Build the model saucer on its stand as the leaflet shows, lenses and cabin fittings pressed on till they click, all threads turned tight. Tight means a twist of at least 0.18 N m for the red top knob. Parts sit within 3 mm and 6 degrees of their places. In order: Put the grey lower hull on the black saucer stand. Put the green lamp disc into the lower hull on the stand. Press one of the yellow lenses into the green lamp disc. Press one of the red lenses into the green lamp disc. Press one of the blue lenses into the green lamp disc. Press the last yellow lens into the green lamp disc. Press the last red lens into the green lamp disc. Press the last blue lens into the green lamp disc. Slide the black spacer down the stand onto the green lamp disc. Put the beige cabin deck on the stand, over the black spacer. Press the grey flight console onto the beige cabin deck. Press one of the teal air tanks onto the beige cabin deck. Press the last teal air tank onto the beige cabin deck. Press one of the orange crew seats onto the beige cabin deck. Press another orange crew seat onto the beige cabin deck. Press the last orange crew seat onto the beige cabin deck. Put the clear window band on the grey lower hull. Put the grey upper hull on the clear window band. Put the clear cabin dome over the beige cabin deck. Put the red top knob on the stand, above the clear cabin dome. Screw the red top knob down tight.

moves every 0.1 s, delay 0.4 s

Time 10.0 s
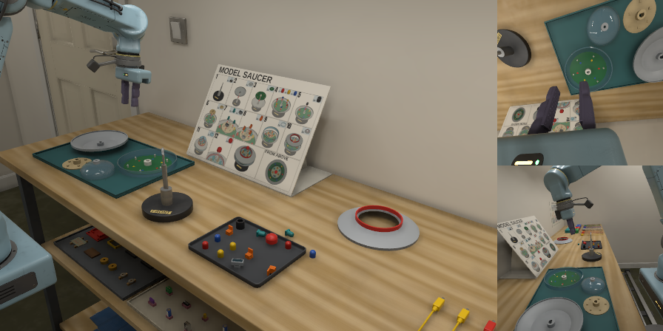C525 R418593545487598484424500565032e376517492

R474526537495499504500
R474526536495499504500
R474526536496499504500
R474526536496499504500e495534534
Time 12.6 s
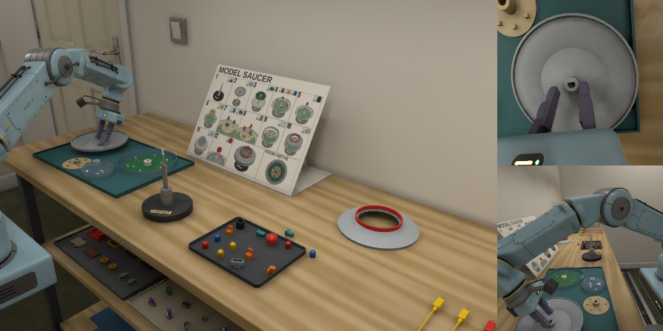C525 R378637596469587461421500562032e374566542

hold
R500500500500500500468
hold
hold
hold
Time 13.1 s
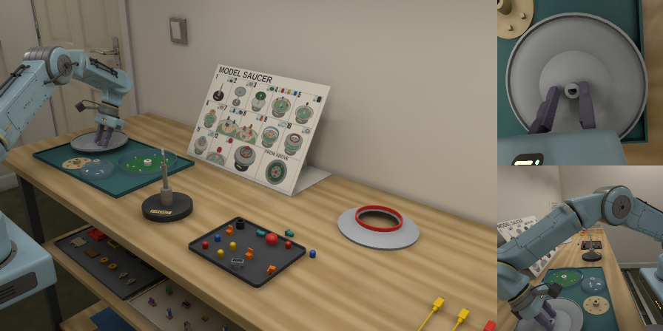C525 R378640594468587461422499562032e374565541

hold
hold
hold
hold
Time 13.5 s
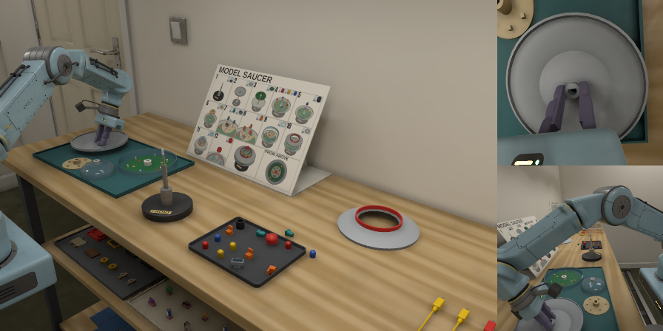C525 R378640594468587461422499562021e374565541

R500494500
R501488500
R501485499
R502485497500499500500
R507485489500498500500
R513485481499497500500
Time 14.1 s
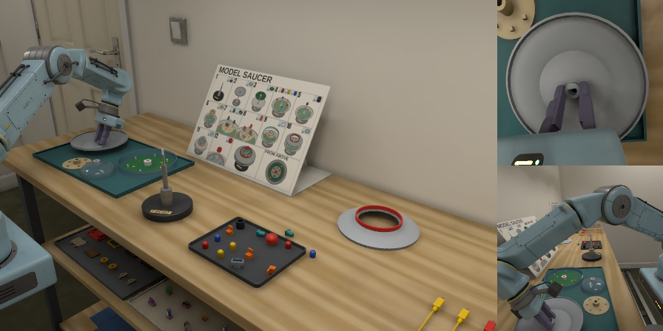C525 R378639594468587461422499562021e374565541

R520482472499496500500
R523479465500495500500
R527477460500495499500
R528479459500495499500
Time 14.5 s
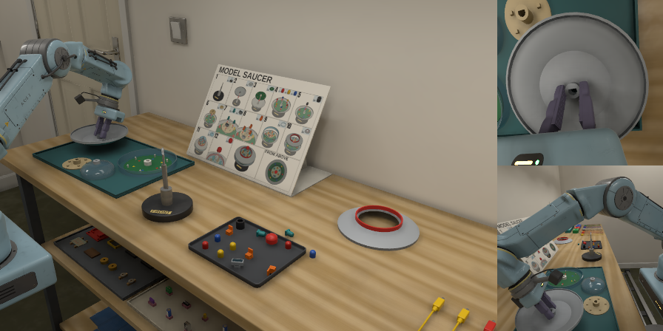C525 R380632591469587461420499561021e374560538

R527481460499495500500
R528480459499494500500
R528480459500494500500
R528481459500495500500
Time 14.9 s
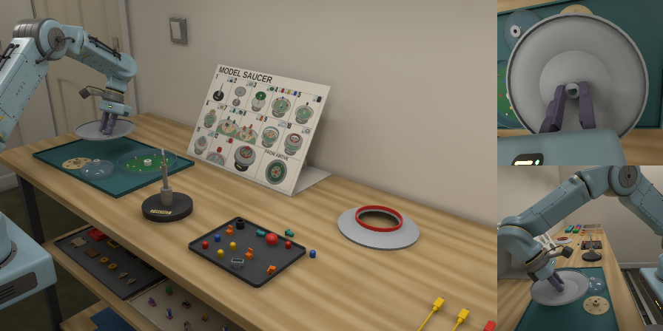C525 R391623576473587459416500555021e377547529

R528482458499495500500
R528483459499495500500
R528483459500494500500
R528483459500494500500
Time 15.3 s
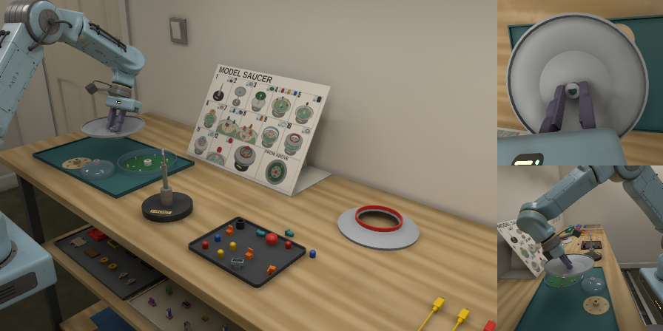C525 R402615558476587457412499548021e380535517

R528483459500495500500
R529484458499495499500
R529485457499495499500
R528486458500495500500
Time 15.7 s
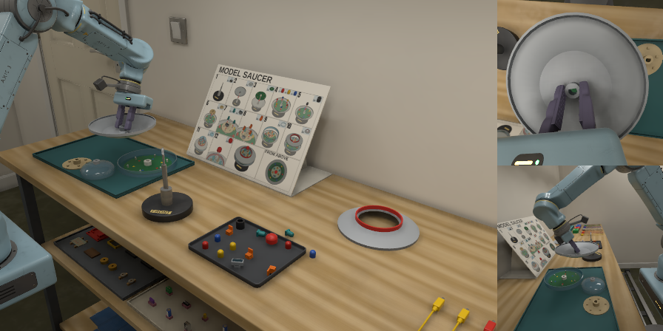C525 R413609543479587455409499542021e383527505

R529486458500495500500
R529487458500494500500
R528489458500494500500
R528492458499495500500
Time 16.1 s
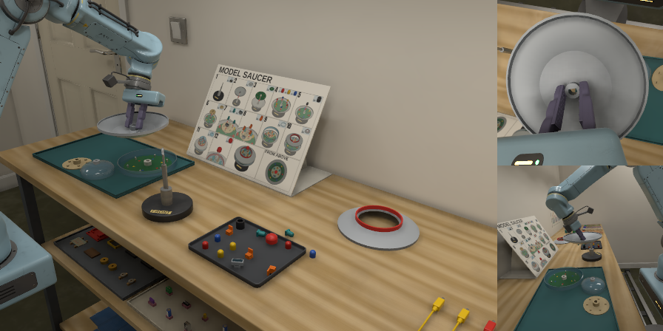C525 R426602524483587453406500534021e385521495

R527498461499495500500
R524503466500495500500
R518506474500497499500
R511506483500498499500
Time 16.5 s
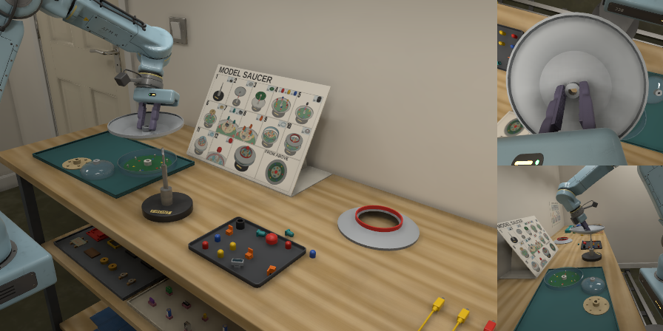C525 R440596504487587452403499526021e386517485

R506505491e501501502
R503503495500499500500
hold
hold
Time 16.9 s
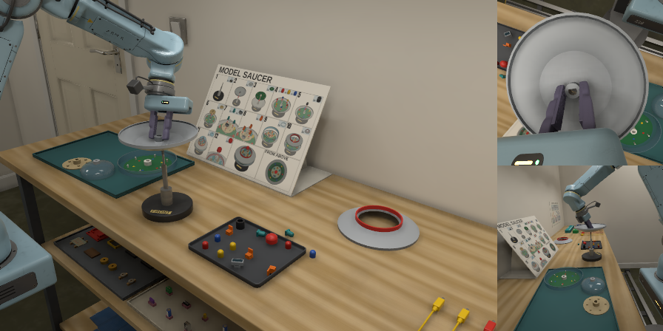C525 R449597491490587451402500521021e389517481

hold
hold
hold
hold
hold
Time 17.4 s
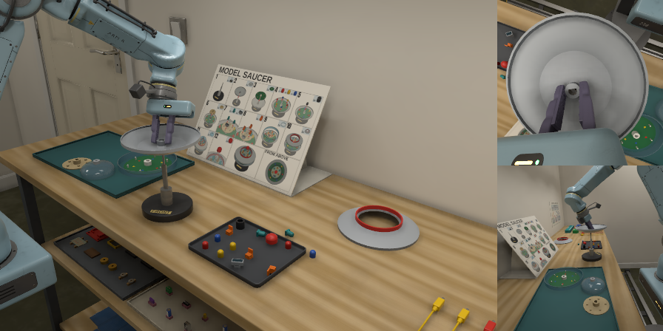C525 R450599489490587451402500519021e390517481

R501501500
R501503501
R500504501
R499505500
R500505500
R500506500
R500506500
R500505500
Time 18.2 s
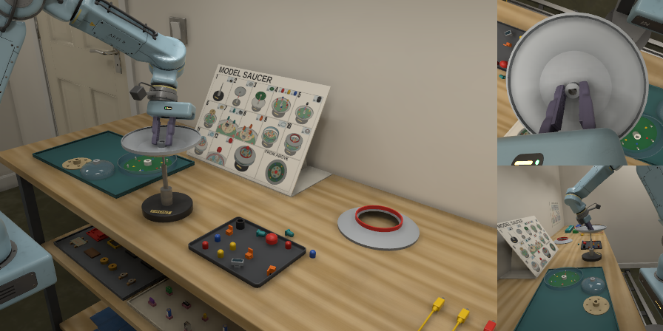C525 R450600489490587451402500519021e390518482

R500505500
R500505500
R500506500
R500506501500499500500
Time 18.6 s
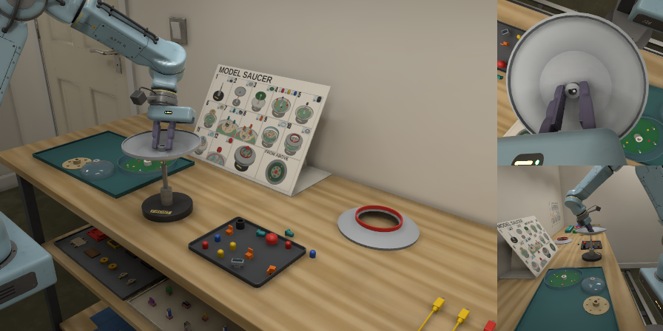C525 R451603489490587451402500519021e391518482

R500505501
R500505500
R500506500
R500506500
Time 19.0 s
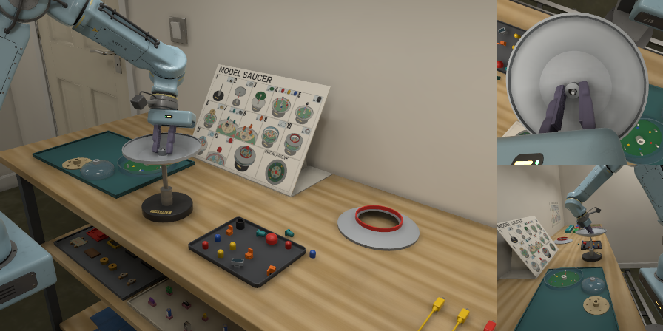C525 R451605489490587451402500519021e392519483

R500505500
R500503500
R500502500
hold
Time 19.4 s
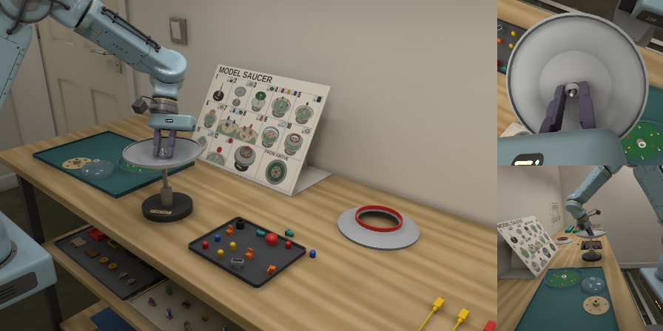C525 R451608489491587451402500518021e393519484

hold
hold
hold
hold
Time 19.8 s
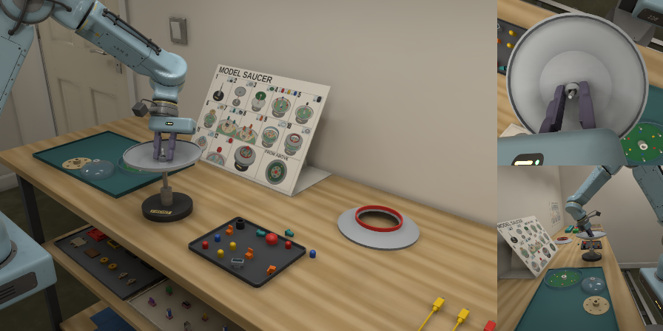C525 R451609489491587451402500518021e393520484

R500501501
R499503501
R499504501
R500505500
R500505500
R500504500
R500503500
hold
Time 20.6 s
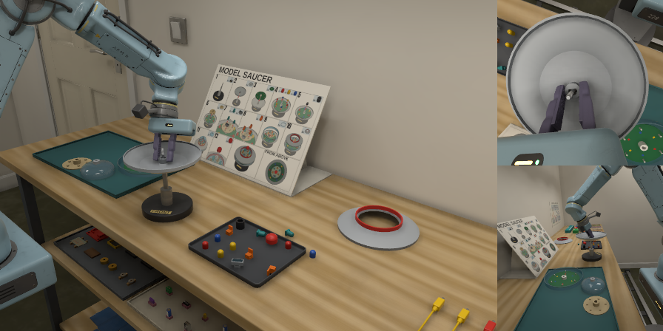C525 R450610489491587451402500518021e394520485

R500500500
hold
hold
R500502500
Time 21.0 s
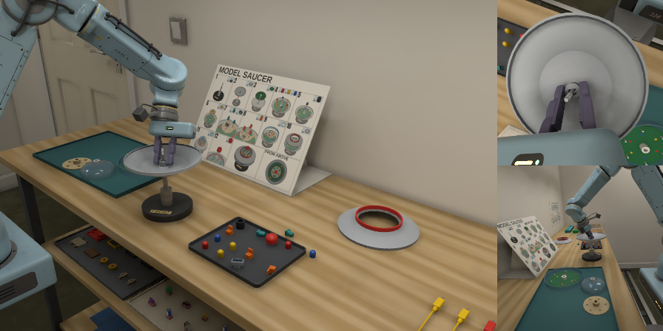C525 R450612489491587451402500518021e394521485

R500507500
R500512500
R500516500
R500519500
R500520500
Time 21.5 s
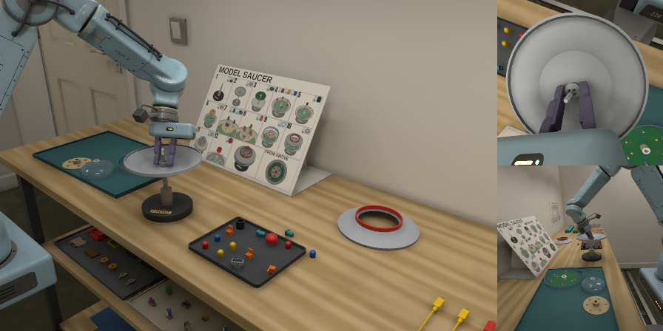C525 R450613489491587451402500518021e395521485

R500518500
R500515500
R500511500
R500506500
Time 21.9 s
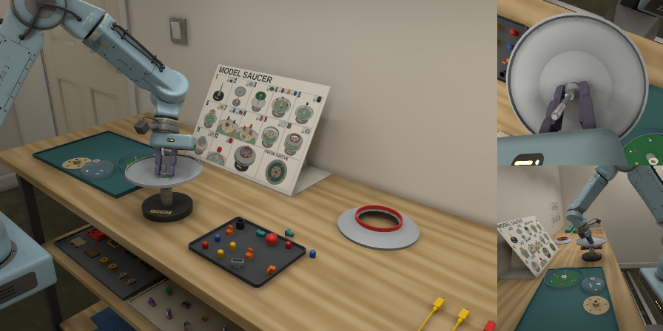C525 R450620489491587451402500518021e397523488

R500503500
hold
hold
R500501500500500500510
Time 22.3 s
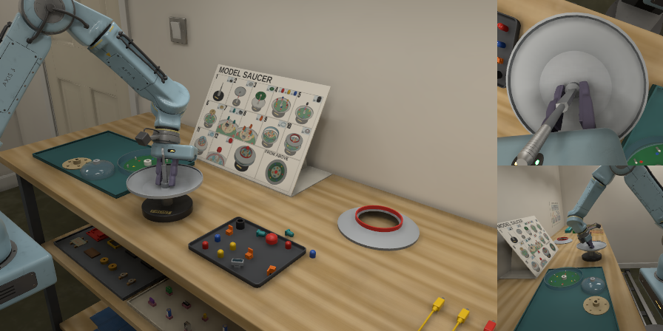C525 R450626489491587451402500518021e400526490

R500501500500500500509
hold
hold
hold
hold
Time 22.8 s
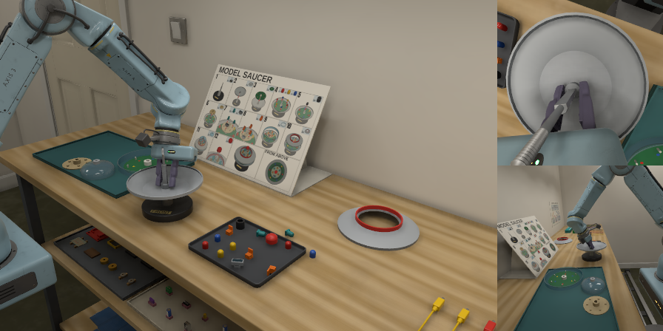C525 R450627489491587451402500518024e401526490

R500495503
R500489507
R501481511
R502477514
R500482514
R497490514
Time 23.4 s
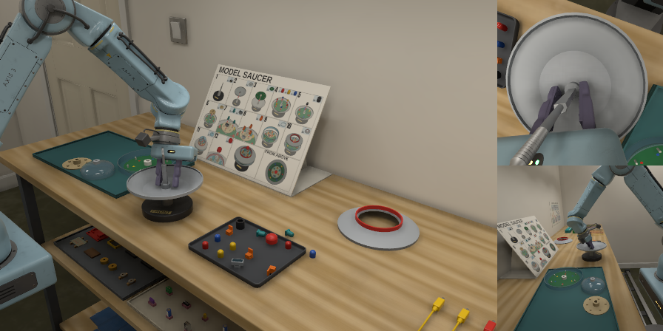C525 R450626490491587451402500518030e400526490

R492497522
R487500532
R484504541500499500500
R482507545
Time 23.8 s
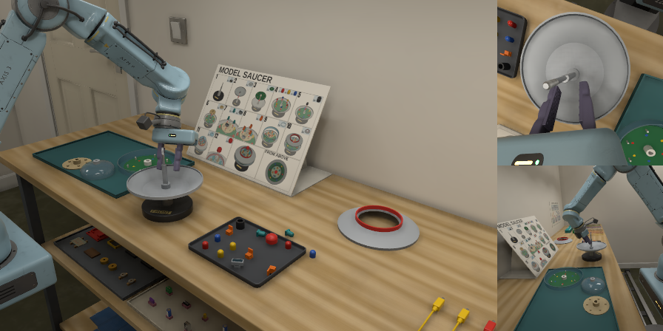C525 R451618494491587451402500518030e397524490

R481510548
R480512548
R480512548
R481513547500499500500
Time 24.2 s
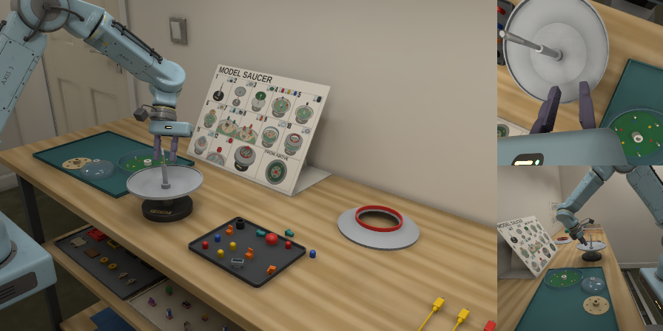C525 R446617508491587451402500518030e395526495

R481514547
R481515547
R482516544
R485517538500500500503
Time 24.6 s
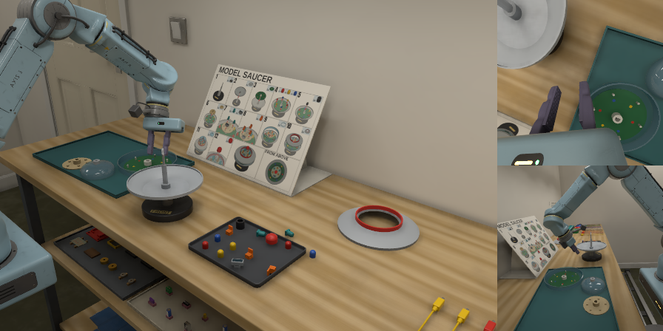C525 R437622529491587451402500517030e394532506

R489514528501499500503
R492510518
R496506510
R498504506
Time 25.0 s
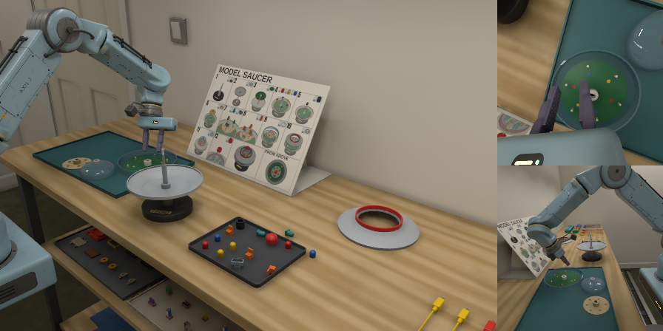C525 R430627546492587451401500516030e392541517

hold
hold
hold
hold
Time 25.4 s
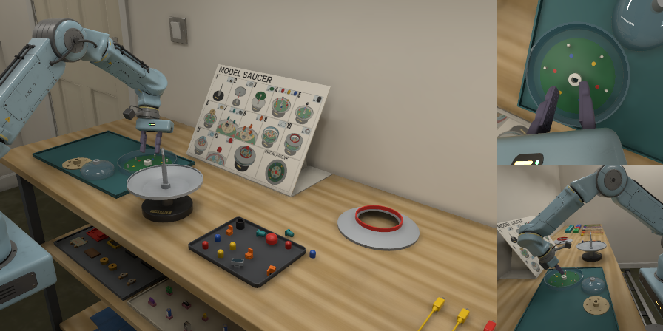C525 R425633557492587451401500516033e392546523

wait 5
R500505497
R499510494499501500500
R498514492
R499514492
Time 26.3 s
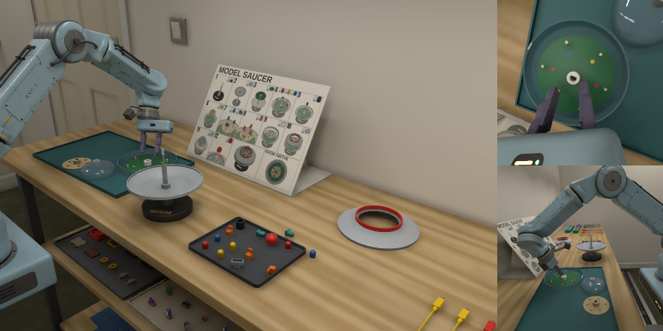C525 R425634558492587451401500516033e392547523

R500510494
R501506497
hold
hold
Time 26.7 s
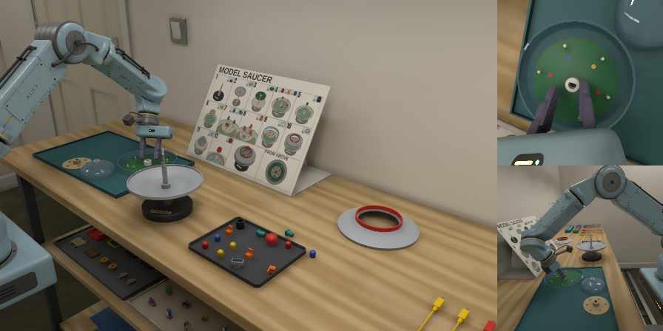C525 R424638555491586450401500517033e392548524

R500500500500500500467
hold
hold
hold
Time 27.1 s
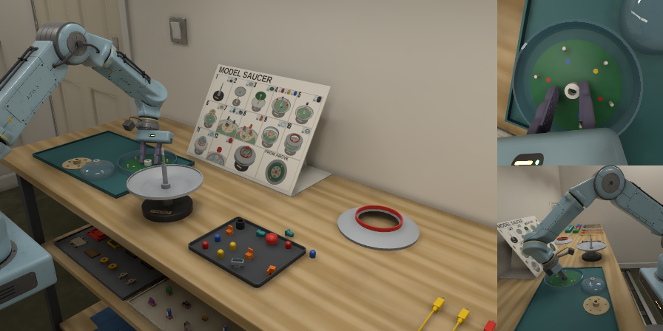C525 R425640554491587451401500517033e393548524

hold
hold
hold
hold
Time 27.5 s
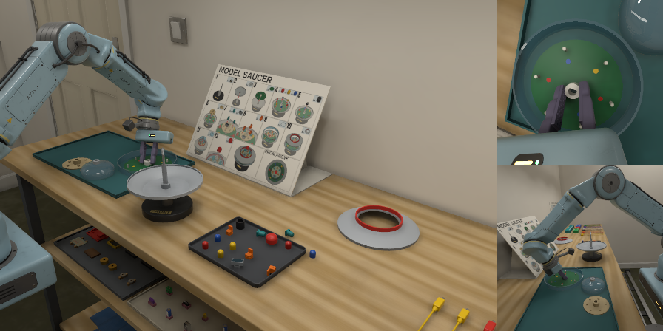C525 R425640554491587451401500517021e393548524

R500493500
R500486499
R501482498
R502480495500498500500
R505473489500495500500
R508465481500494500500
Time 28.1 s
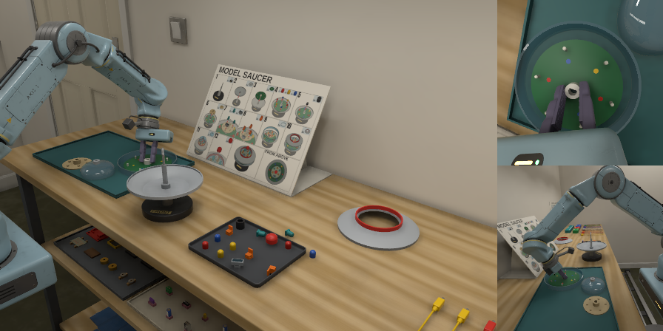C525 R425638554491587451401500517021e393548523

R511463472500493500500
R514464464500492500500
R515466459500491500500
R516468458500491500500
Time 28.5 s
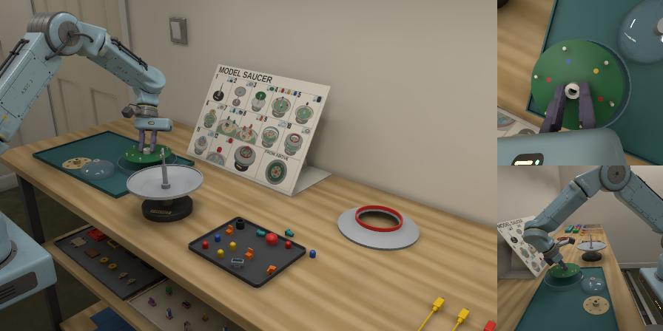C525 R426630552493587451401500513021e391542519

R517471457499491500500
R517473456499491500500
R517475454500491500500
R517477453500491500500
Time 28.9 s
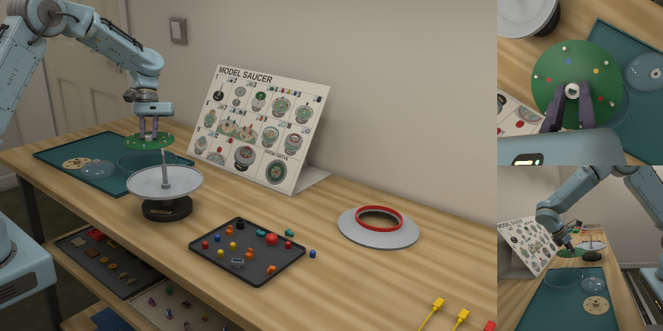C525 R432613535500587451400500500021e388529506

R518480453500491500500
R518484453500491500500
R517491455500492500500
R515499460499493500500
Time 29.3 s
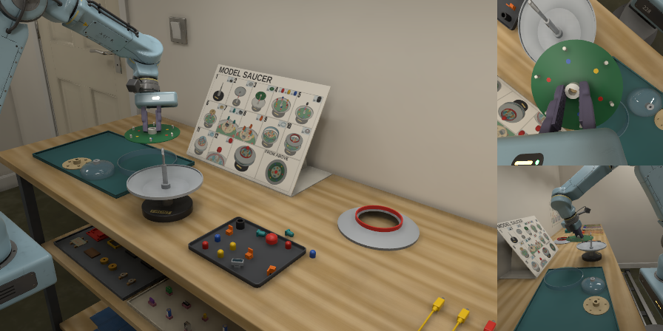C525 R440601515507587451401500486021e385520491

R512505471499494500500
R508508480500495500500
R504507489
R502504495500499500500
